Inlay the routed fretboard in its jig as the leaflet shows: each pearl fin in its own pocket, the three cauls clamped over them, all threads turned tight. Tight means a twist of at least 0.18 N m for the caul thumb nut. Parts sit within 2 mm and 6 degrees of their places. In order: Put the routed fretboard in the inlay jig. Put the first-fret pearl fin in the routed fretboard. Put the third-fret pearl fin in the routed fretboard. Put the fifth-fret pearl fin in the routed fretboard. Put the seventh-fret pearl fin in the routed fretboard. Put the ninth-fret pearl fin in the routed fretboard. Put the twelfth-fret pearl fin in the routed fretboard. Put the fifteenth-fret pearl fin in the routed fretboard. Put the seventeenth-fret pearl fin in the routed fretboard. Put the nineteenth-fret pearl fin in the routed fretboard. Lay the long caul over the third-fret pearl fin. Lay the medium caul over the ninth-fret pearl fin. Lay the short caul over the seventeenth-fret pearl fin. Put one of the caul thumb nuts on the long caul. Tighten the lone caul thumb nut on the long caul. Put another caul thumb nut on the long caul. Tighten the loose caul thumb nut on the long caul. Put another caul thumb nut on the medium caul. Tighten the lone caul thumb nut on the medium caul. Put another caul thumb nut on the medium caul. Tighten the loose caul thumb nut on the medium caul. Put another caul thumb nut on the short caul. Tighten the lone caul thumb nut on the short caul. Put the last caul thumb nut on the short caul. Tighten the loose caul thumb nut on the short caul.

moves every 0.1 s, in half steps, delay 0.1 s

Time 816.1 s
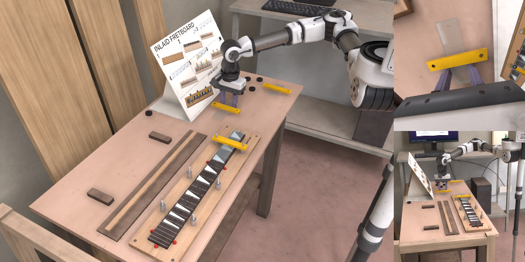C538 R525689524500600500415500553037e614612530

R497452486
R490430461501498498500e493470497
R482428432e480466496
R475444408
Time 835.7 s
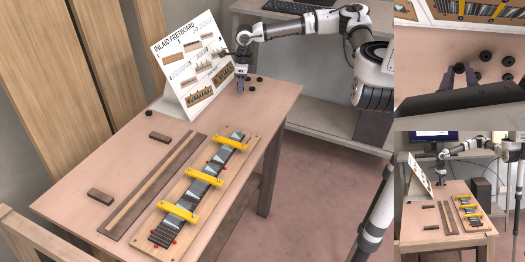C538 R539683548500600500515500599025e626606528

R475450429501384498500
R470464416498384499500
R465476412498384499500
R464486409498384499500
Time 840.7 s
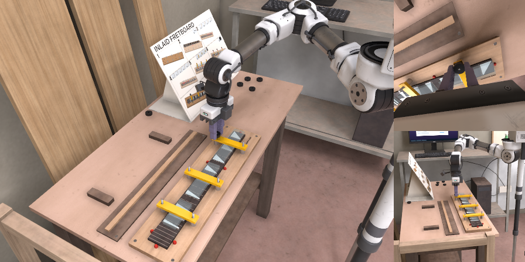C538 R511676466500600499572500569025e580601522

R497502501500620500500e499488497
R499502502500620500500
R499502502500620500500
R500502500500612500500
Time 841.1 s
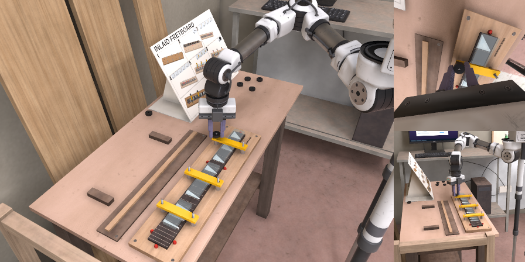C538 R511676466500600499599500487025e580598522

R500502500500570500500
R500502500500526500500
hold
hold
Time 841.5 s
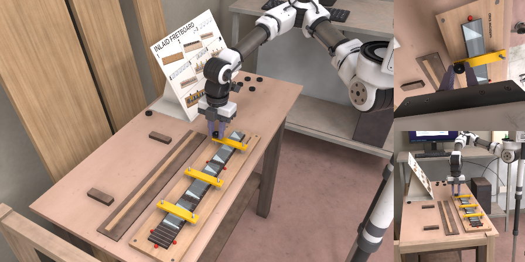C538 R510676466500600499584500446025e580595521

R500502500500494500510
R500502500500488500507
R500502500500474500500
R500502500500456500500
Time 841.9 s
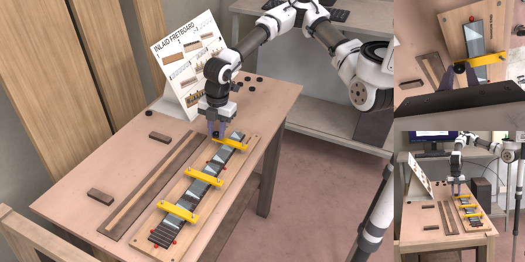C538 R511677466500600499587500452033e580595521

R500500500500424500500
R500500500500394500500
R499500502500382500500
R499500502502380501500e503524508
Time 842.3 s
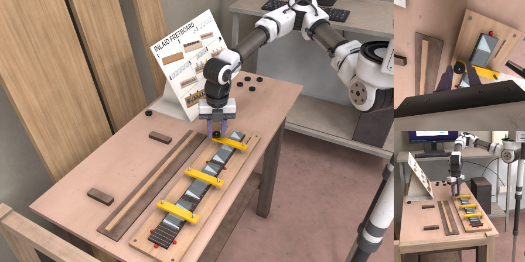C538 R511677466500600499599500512032e580597521

R500500500500380500500
R500500500500380500500
R500500500500380500500
R500500500500380500500
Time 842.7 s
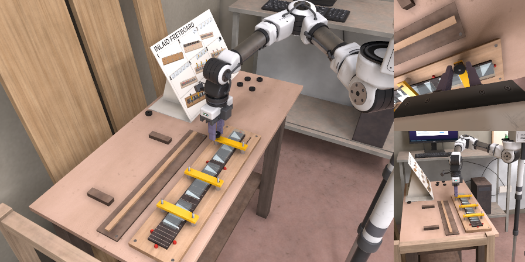C538 R510677466500600499552501585032e580602523

R500500500500380500500
R500500500500380500500
R500500500500380500500
R500498500500380500500
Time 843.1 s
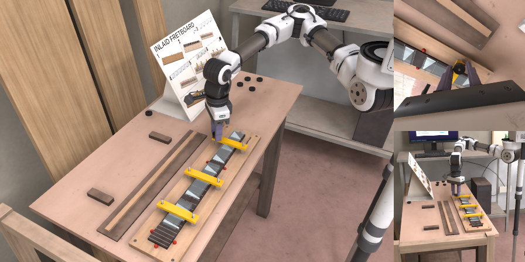C538 R511677466500600500466500594032e580605523

R500498500500380500500
R500500500500380500500e499518502
R500502500500380500500
R500500500500380500500
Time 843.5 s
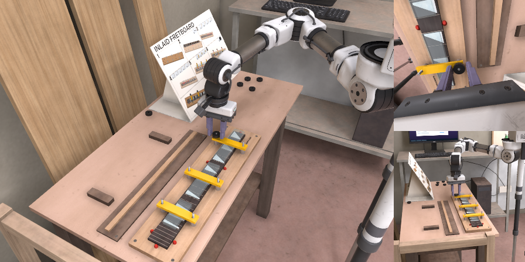C538 R511677466500600500405500532032e580608524

R500500500500380500500
R500500500500380500500
R500500500500380500500
R500500500500380500500
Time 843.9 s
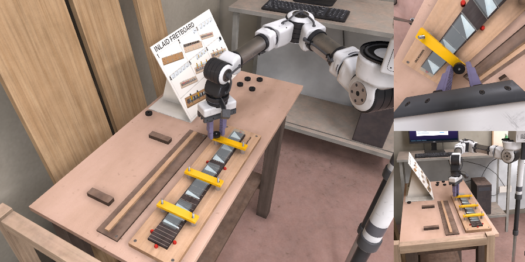C538 R511676466499600499416499446032e580610524

R500500500500380500500e496514498
R500500500500380500500
R499500497500378500500
R501500498500388500500
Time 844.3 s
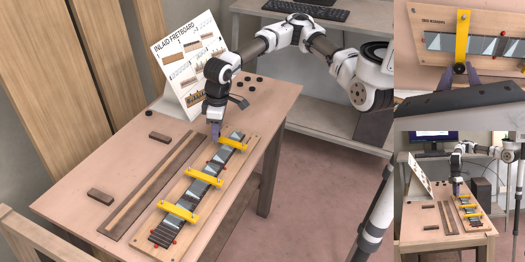C538 R511677466499600499490499401032e580612524

R500500500500430500500
R499500502500474500500
hold
hold
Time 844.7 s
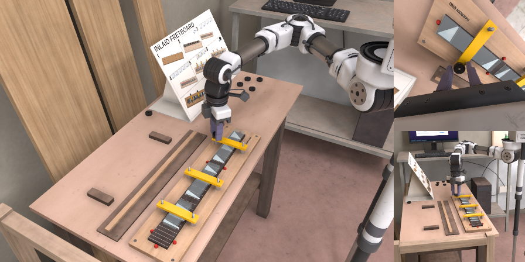C538 R510677466500600499533499406032e580613524

R500500500502504501482
R500500500502510501500
R501500498500526500500
R500500500500544500500
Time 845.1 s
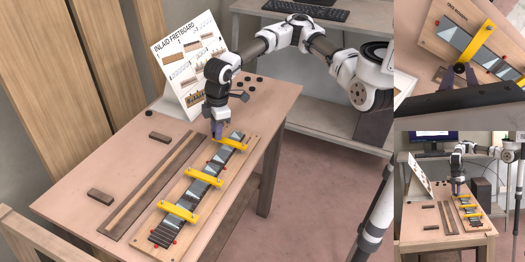C538 R510676466499600499527500404025e580613524

R500500500500576500500
R500500500498604499500
R500500500498618499500e502496501
R500500500500620500500
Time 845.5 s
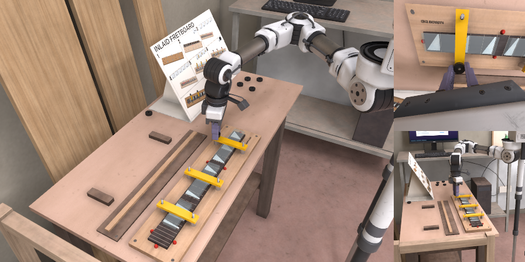C538 R510677466500600500466499406024e580611524

R501500498500620500500
R501500498500620500500
R501500498500620500500e500496500
R499500497500620500500
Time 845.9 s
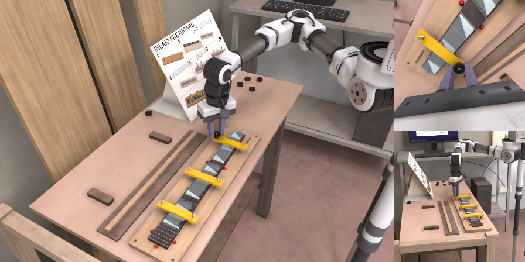C538 R511677466500600500405500468024e580609524

R499500497500620500500
R499500497499620502500
R499500497499620502500
R498500499499620502500
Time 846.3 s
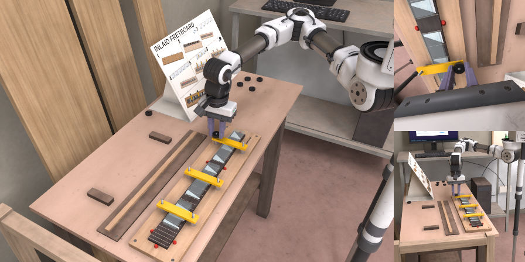C538 R511677466500600500416500554024e580608524

R498500499499620502500
R498500499500622500500
R496500498500622500500
R496500498500620500500
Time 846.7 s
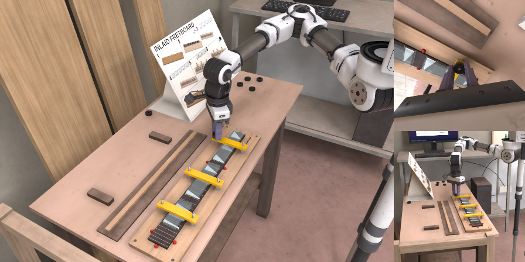C538 R511677466501600499491501600024e580605523

R498500499499620502500e503490499
R497500501502620501500
R497500501500620500500
R497500501500620500500
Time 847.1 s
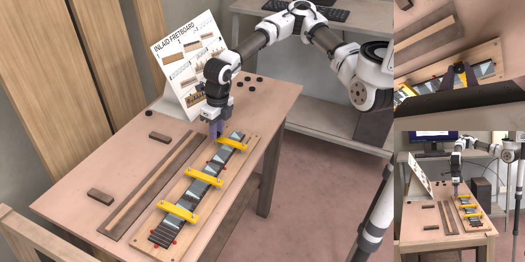C538 R511677466500600499572500570024e580602523

R497500501502620501500
R497500501502622501500
R499500502500622500500e500484496
R499500502500612500500
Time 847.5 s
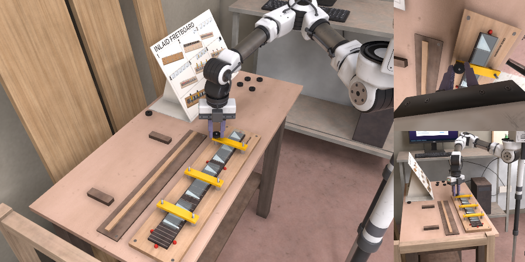C538 R511677466500600499599500486024e579597521

R499500502500570500500
R499500502500526500500
hold
hold
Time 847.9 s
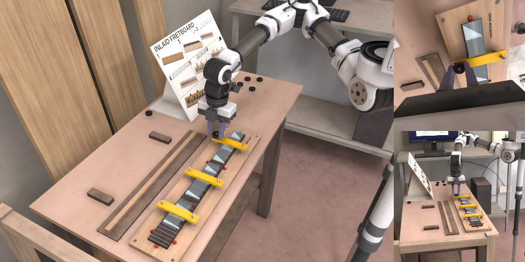C538 R510677466500600499585500447024e579595521

R500500500500496500510
R500500500500488500508
R499500502500474500500
R500500500500456500500
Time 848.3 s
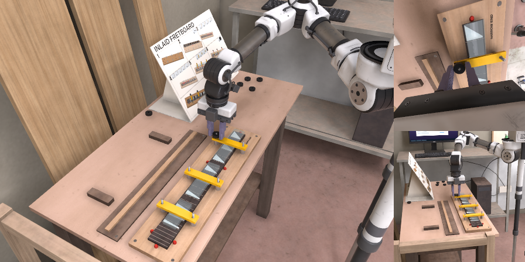C538 R510677466500600499588500452034e579595521

R500500500500424500500
R500500500500396500500
R500500500500384500500
R500500500500380500500e503526508
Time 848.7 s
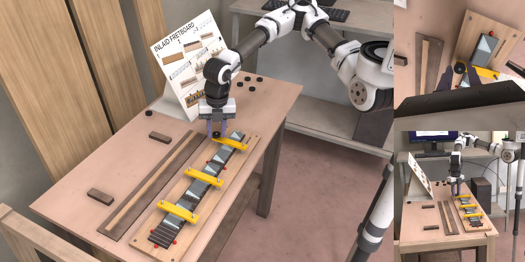C538 R510677466500600499599500512032e580598521

R500500500500380500500
R500500500500380500500
R500500500500380500500
R500500500500380500500
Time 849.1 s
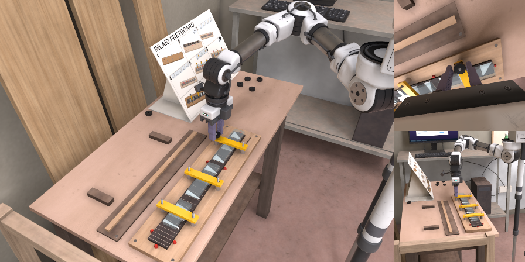C538 R510677466500600499553500585032e580602523

R500500500499380502500
R500500500499380502500
R500500500500378500500
R500500500500378500500
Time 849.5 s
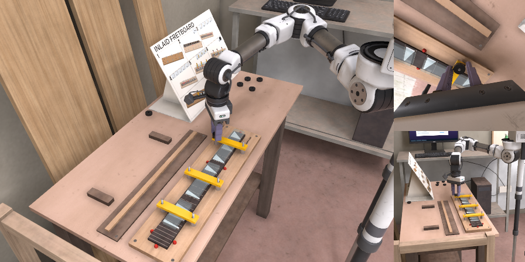C538 R510677466500600499466501594032e580605523

R500500500500380500500
R500500500500380500500
R500500500500380500500
R500500500500380500500e499518502
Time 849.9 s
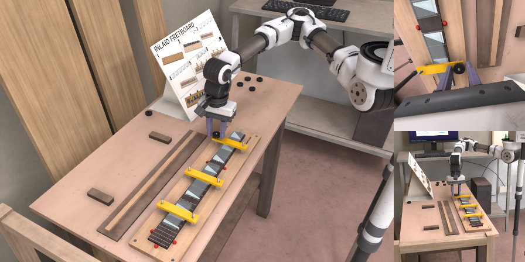C538 R510677466500600499405500532032e580608524

R500500500500380500500
R500500500500380500500
R500500500500380500500
R500500500500380500500
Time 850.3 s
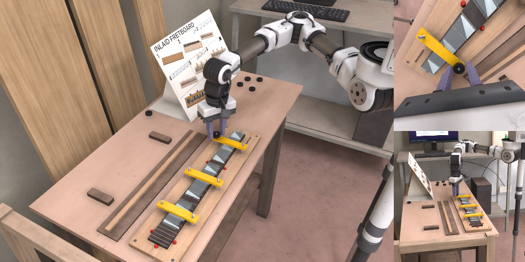C538 R511677466500600499416500446032e580611524

R500500500500380500500
R500500500500388500500
R500500500500430500500
R500500500500474500500
